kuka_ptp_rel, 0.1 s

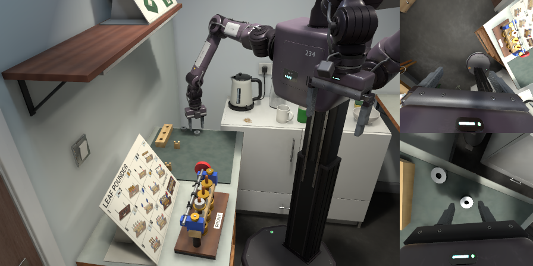R joints 64 100 -128 88 -27 6 12, 147 -601 57, -1 0 -100, -93 37 1, 56. L joints -12 146 29 101 -83 55 126, 431 297 576, 0 0 -100, 0 -100 0, 110. Torso joints 946. Base. Camera 1044 599 930, -52 -68 -52, -78 63 -4

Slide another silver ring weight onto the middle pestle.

R: PTP_REL {A1 0.01, A2 0.00, A3 0.13, A4 0.30, A5 -0.12, A6 -0.28, A7 0.13}
